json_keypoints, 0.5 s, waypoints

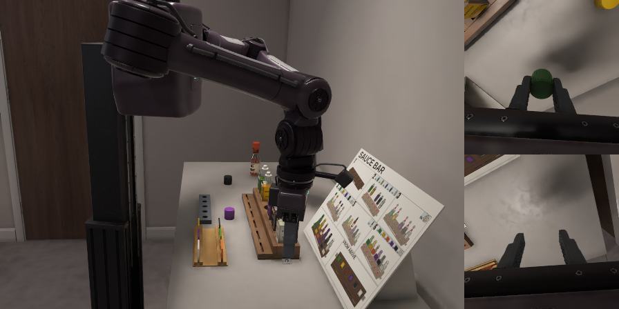R 386 -377 1057, 0 0 -100, -15 -99 0, 50. L 481 265 996, 12 -6 -99, 49 87 1, 31. Base. Camera 336 -1091 1432, -9 96 -27, 99 10 3
{"right": {"points": [386.8, -376.9, 1177.0, 391.7, -342.3, 1057.0, 381.2, -411.9, 1057.1]}, "left": {"points": [466.6, 271.8, 1114.7, 493.0, 287.0, 995.9, 468.1, 242.8, 995.5]}, "base": [0.0, 0.0, 0.000]}

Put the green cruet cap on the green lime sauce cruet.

{"right": {"points": [386.5, -376.9, 1177.1, 391.4, -342.2, 1057.1, 381.0, -411.7, 1057.2]}, "left": {"points": [365.0, 287.3, 1179.1, 381.8, 279.9, 1060.0, 363.5, 269.5, 1059.9]}}
